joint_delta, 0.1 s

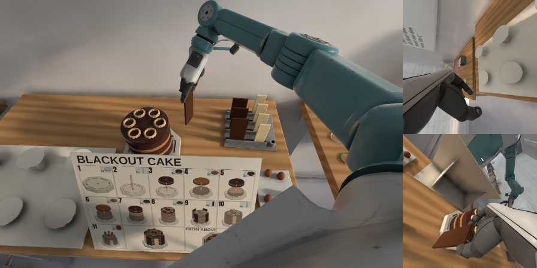R joints 75 33 -67 46 109 -93 -117, 545 -254 1061, 20 13 -97, -55 84 0, 33, tips 15 14 124, 15 79 125, 7 45 63. L joints 55 59 -63 111 25 -94 50, 472 410 1052, -14 48 -87, -97 -26 1, 21, tips 15 -22 124, 16 -72 126, 6 -43 74. Torso joints 434. Base. Head -31 52. Camera 97 -38 1484, 53 -31 -79, -51 -86 0

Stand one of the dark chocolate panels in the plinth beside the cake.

R495489496572500449470485t502517498i502484497m500500500 L500500500500500500500501t500500500i500500500m500499500 B500500500
